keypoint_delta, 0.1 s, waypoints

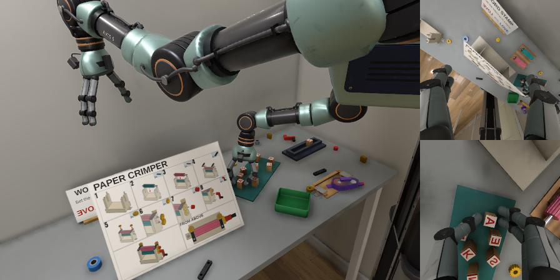R 61 630 809, -18 96 -20, -95 -12 28, 28, tips 0 -23 145, 12 22 146, -12 22 146. L -283 233 643, 0 100 0, 38 0 92, 126, tips 0 75 145, 12 -74 147, -12 -74 147. Base. Camera 1472, -4 48 88, 100 9 0

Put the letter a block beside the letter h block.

R500500501492499501509501495t500503500i500496500m500496500 L500500500500500500500500500 B500500500
